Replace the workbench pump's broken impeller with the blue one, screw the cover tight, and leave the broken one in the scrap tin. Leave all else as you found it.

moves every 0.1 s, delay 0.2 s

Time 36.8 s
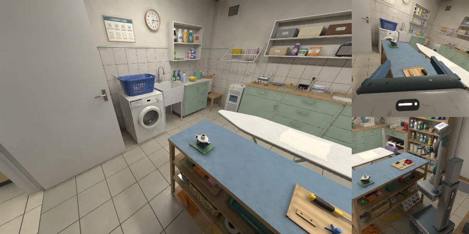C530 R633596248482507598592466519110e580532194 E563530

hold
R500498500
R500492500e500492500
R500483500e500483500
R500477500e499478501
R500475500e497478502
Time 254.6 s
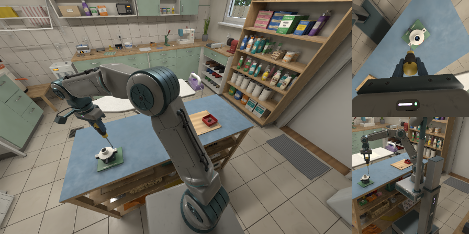C544 R410609342503600503403502522031e488536309 E482544

R488496497498450499500e495510515
R488499497498447500500e495511516
R489500497498447500500e495511514
R489500496499447500500e493511512
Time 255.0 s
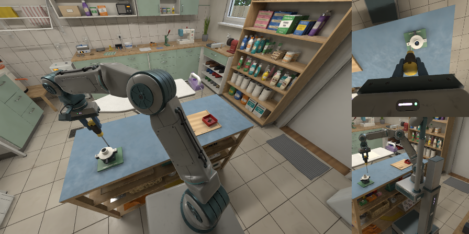C544 R405606341503600502411504455031e486540314 E482544

R489500494499447500500e493511512
R489500494498447500500
R490500494498447500500
R491500494498447500500
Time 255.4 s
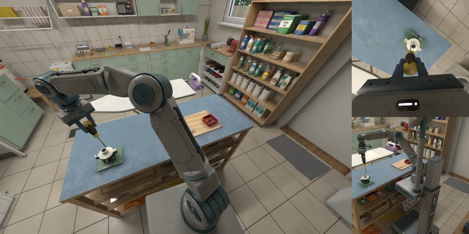C544 R400606339503600501469502405031e484545319 E482544

R492500493499447500500
R492500494499447500500
R493499494498447500500
R493499494498446501500e494513512
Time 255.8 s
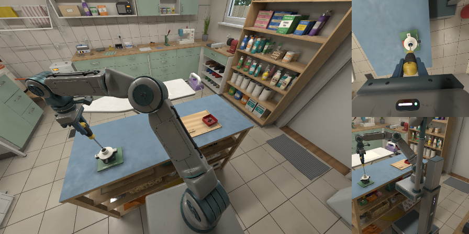C544 R396606336503600500546499411031e481549323 E482544

R494499495498445501500
R495499496498445501500
R495499496498446501500
R495500497498447501500
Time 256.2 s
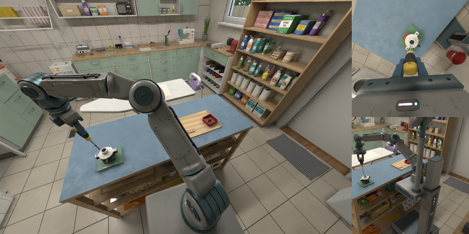C544 R393606334503600499596497472031e478555327 E482544

R495499498498447501500
R495499498498447501500e493514508
R495499498498448501500
R496502500498454501500
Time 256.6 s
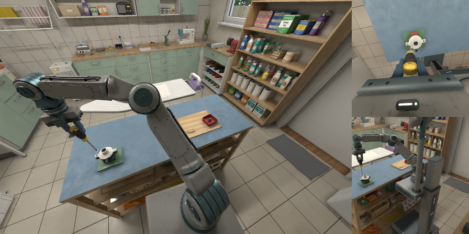C544 R391606332503600499582498557031e475560330 E482544

R496505500498462501500
R498507499499474501500
R499508500500485501500
R500506500500493501500
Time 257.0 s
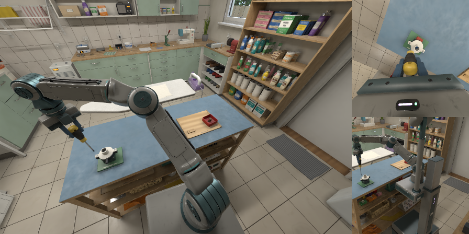C544 R389607332504600498542501591031e473564332 E482544

R500503500
R500501500
hold
hold
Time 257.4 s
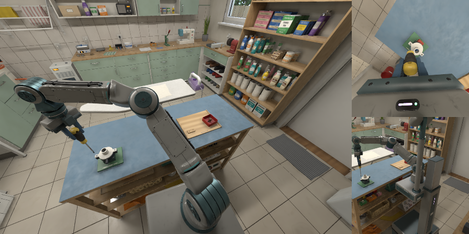C544 R389610332503600498533501594031e473565333 E482544

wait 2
R501503500
R501507499
R501510500
R500511500
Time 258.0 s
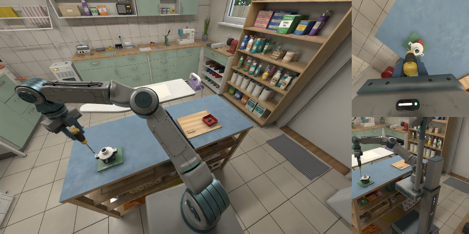C544 R389611332503600498533501594031e474565333 E482544

R500510500
R500508499e499506504
R500505499
R500503500
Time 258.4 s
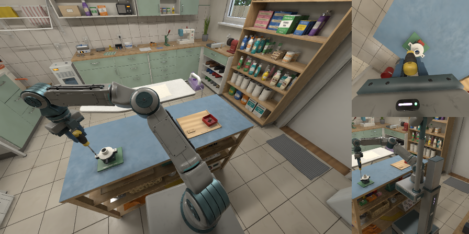C544 R389615332503600498533501594031e474566335 E482544

hold
R500502500
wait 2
R500503500500524499500
R500503500499549499500
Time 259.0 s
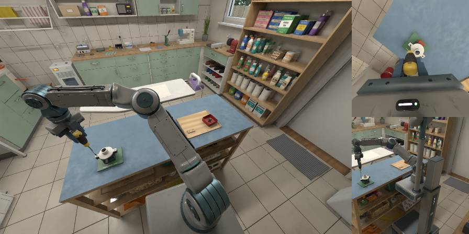C544 R389616332503600498533501594031e474567335 E482544

R500503500499560499500
R500503500499561499500e505489495
R499503499500561499500
R499503499500561499500
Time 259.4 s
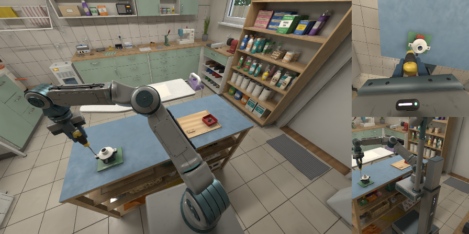C544 R389616332500600496591502542031e476562333 E482544

R499503500500561499500e504487491
R499503501499559499500
R499503501499545499500
R499503500500529499500
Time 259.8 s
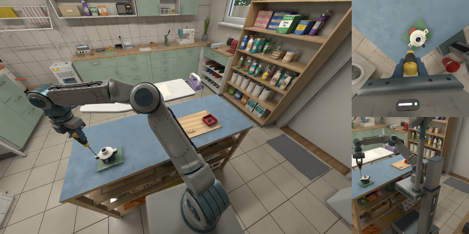C544 R389616332497600497590501457031e478556329 E482544

R500503500500522500500
R500503501500521500500
R500503501500520500500
R499503500500520499500
